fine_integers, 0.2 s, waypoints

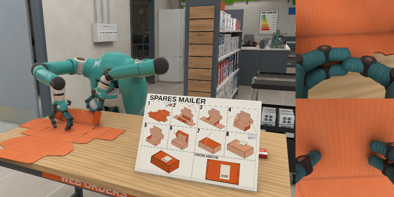R 568 -63 16, 3 1 -100, 5 100 1, 66, tips 0 -42 142, 12 41 142, -12 40 142. L 430 38 69, 30 -38 -87, -17 -92 34, 0, tips 0 6 125, 12 -2 128, -12 -2 128. Base. Camera 1725 821 501, -92 -31 -24, -32 95 -1
56847,-6301,1564,828,31109,91,6555,0,-4180,14158,1151,4124,14248,-1152,4046,14208,43016,3774,6864,27180,-1626,4750,0,0,611,12488,1152,-157,12811,-1151,-213,12844,0,0,0

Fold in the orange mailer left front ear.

56765,-6322,16,764,31225,305,6365,0,-3884,14258,1152,4429,14336,-1151,4083,14212,45537,5683,9864,27104,-1383,3944,0,0,37,12291,1151,44,12549,-1152,31,12577,1,2,1
